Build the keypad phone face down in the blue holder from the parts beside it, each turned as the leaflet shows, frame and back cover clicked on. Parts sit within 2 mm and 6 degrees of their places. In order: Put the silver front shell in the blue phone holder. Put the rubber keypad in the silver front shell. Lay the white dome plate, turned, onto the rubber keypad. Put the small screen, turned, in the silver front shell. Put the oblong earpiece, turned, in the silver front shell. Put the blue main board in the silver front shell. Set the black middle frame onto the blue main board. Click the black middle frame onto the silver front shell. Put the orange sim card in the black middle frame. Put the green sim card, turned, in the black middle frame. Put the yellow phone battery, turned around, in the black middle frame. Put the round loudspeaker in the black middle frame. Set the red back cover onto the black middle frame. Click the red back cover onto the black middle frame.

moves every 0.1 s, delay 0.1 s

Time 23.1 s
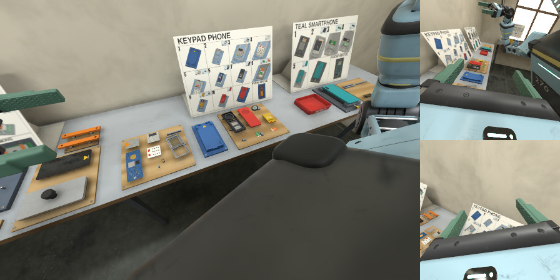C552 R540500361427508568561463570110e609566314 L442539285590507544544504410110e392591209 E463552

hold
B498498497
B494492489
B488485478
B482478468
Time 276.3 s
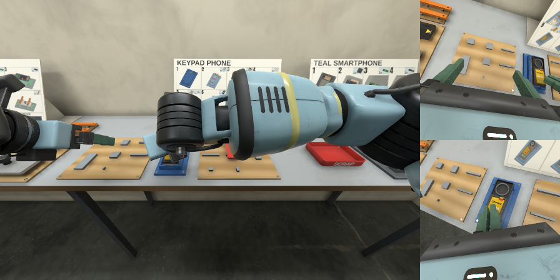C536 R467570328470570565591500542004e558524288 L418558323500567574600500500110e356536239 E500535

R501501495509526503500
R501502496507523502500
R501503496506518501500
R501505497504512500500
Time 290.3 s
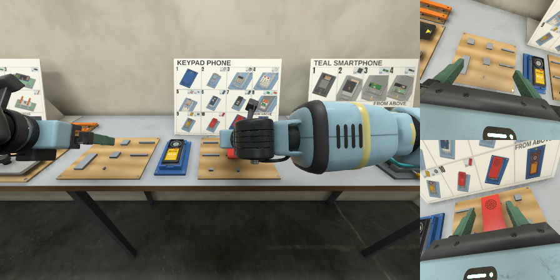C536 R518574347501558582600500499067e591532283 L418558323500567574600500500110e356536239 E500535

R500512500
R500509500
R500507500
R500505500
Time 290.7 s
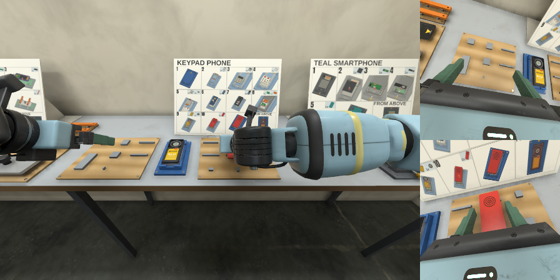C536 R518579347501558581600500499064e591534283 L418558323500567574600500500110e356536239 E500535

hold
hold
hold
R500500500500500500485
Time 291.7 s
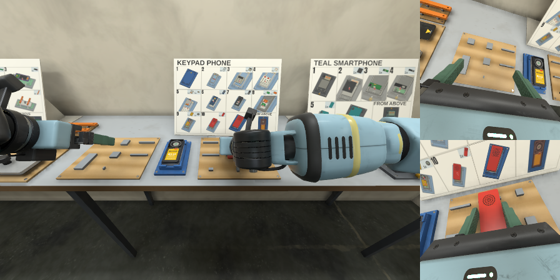C536 R518580347501558581600500499052e591535283 L418558323500567574600500500110e356536239 E500535

R495487499
R482484497e483488504
R468486494
R457489492
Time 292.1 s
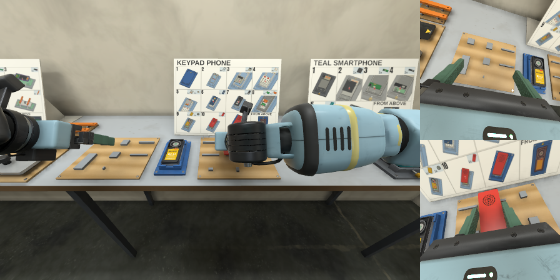C536 R510574346501558582600500499052e584530285 L418558323500567574600500500110e356536239 E500535

R452492492
R449494491e450495508
R449496491500501500500e449496505
R449497490e448497502
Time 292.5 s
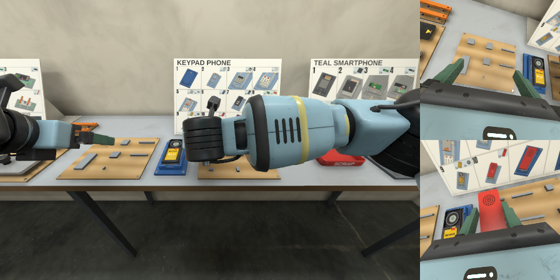C536 R489571343502558581600500498052e564529289 L418558323500567574600500500110e356536240 E500535

R451499491
R458499493
R467501494
R479504496
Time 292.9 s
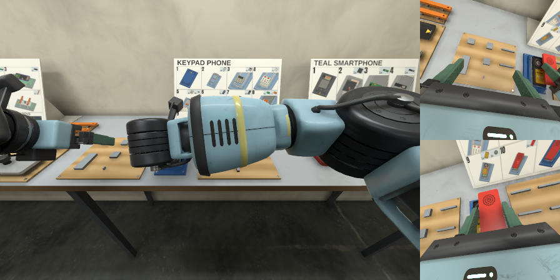C536 R471571339502558581600500498052e546530288 L418558323500567574600500500110e356536239 E500535

R488506498
hold
hold
R500500500
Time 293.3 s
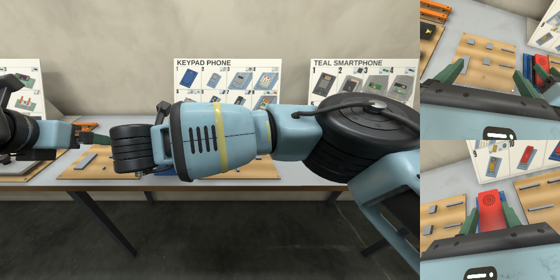C536 R468572339502558581600500498052e543531288 L418558323500567574600500500110e356536239 E500535

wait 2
R500502500
R500505500
R500505500
R500503500
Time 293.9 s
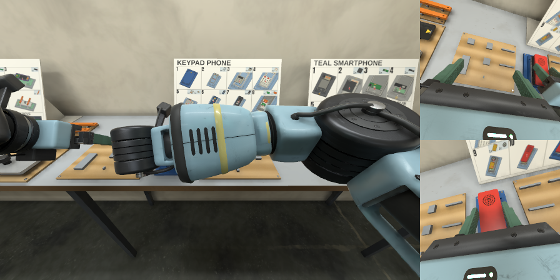C536 R468574339502558581600500498052e543532288 L418558323500567574600500500110e356536239 E500535

hold
hold
hold
R500502500
R500503500
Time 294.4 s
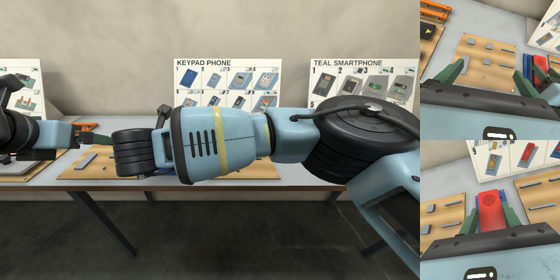C536 R468574339502558582600500498052e543532288 L418558323500567574600500500110e356536239 E500535

R500503500
R500502500
hold
hold
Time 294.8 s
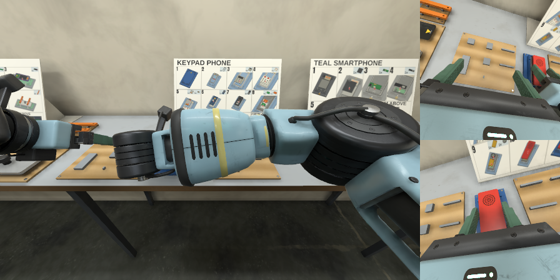C536 R468575339502558582600500498052e543533288 L418558323500567574600500500110e356536239 E500535

hold
R500500500500500500508
hold
hold
hold
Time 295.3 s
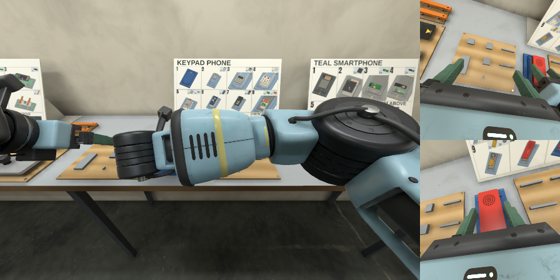C536 R468575339502558582600500498060e543533288 L418558323500567574600500500110e356536239 E500535

R500498500
R500494500
R500493500
hold
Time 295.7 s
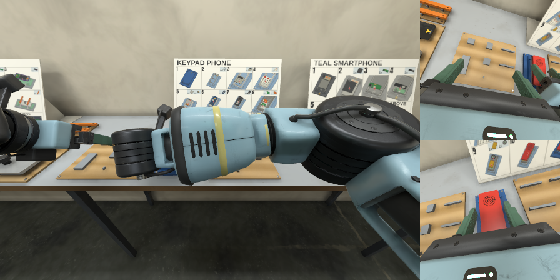C536 R468573339502558582600500498060e543532288 L418558323500567574600500500110e356536239 E500535

hold
hold
R500498500
R500497500500500500460
R500497500500500500460
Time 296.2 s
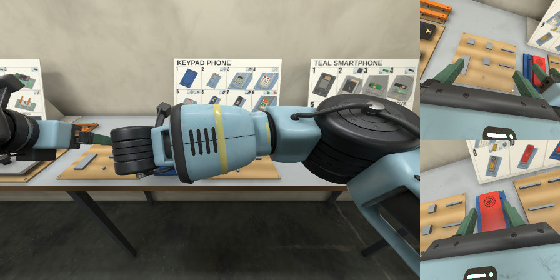C536 R468573339502558582600500498059e543531288 L418558323500567574600500500110e356536239 E500535

R501499500500500500460
R501500500500500500468
R500500500
hold
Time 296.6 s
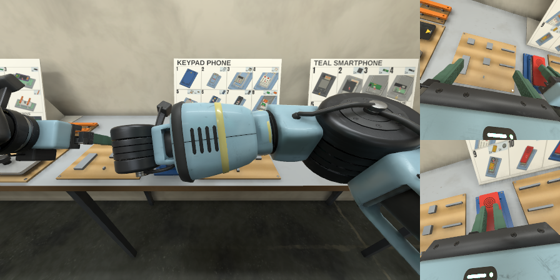C536 R468572339502558582600500498012e543531288 L418558323500567574600500500110e356536239 E500535

hold
R500501500
R500502500
R500505500
R500507500
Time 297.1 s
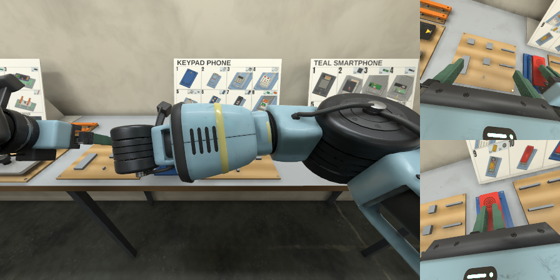C536 R468573339502558582600500498012e543532288 L418558323500567574600500500110e356536239 E500535

R500509500
R500509500
R500513500
R500515500
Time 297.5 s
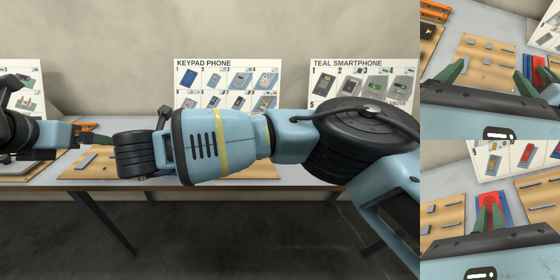C535 R468574339502557582600500498012e543533289 L418558323500567574600500500110e356536240 E500535

R500515500
hold
R500510501
R500505501
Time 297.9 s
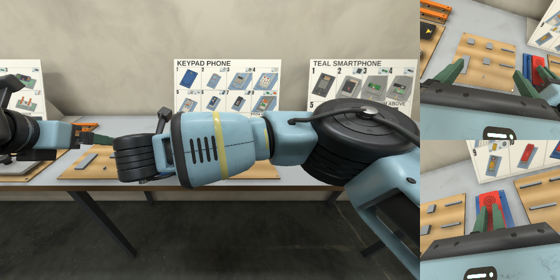C535 R468575339502555583600501498012e543533289 L418558323500567574600500500110e356536240 E500535

R500500501
R501494500
R501490500
R500490500e500491498
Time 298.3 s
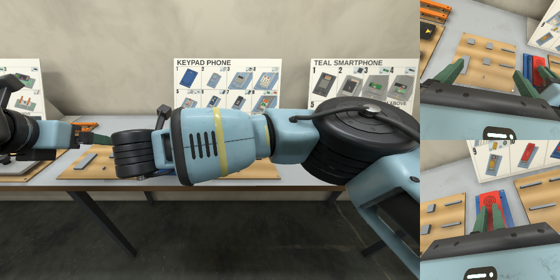C536 R468573339502558582600500498012e543531288 L418558323500567574600500500110e356536239 E500535

hold
R500498500
hold
hold
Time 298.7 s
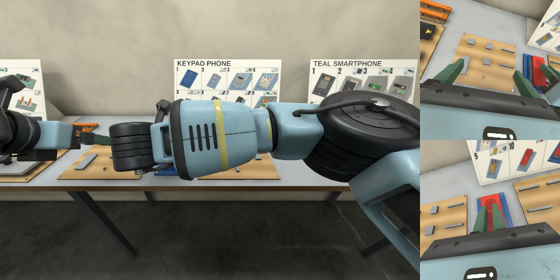C536 R468571339502558582600500498012e543530288 L418559323500567574600500500110e356536240 E500535

R501493499
R503485499
R513478496
R526476493499500500540
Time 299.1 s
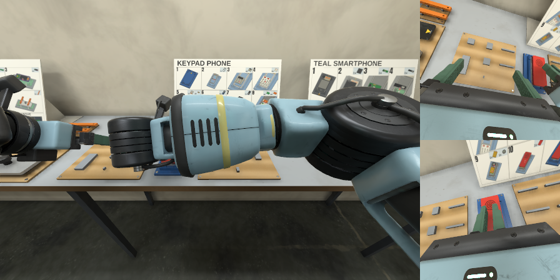C536 R469567339502558581600500498012e546527287 L418559323500567574600500500110e356536239 E500535

R541480490498500500540
R550488488497500500540
R554494487497500500540e553491496
R555496486496500500540
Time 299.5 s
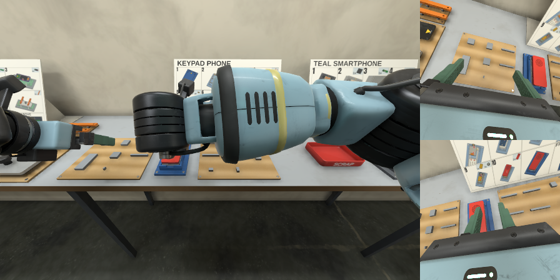C536 R484560335501560580600500498044e560524287 L418559323500567574600500500110e356536239 E500535

R554498486496500499540
R554499486496500499538
R555500486496500500500
R554501487496500500500e553504479
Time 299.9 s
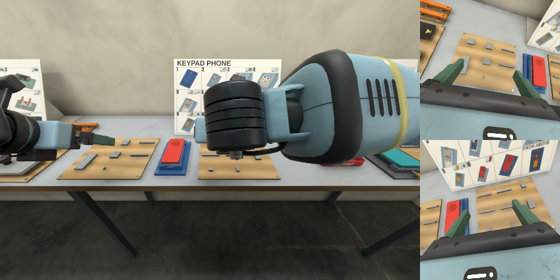C536 R507558328501564577600500499101e583523283 L418559323500567574600500500110e356536239 E500535

R546501489e544501478
R536500491498500499500
R525501493
R516500496499501500500
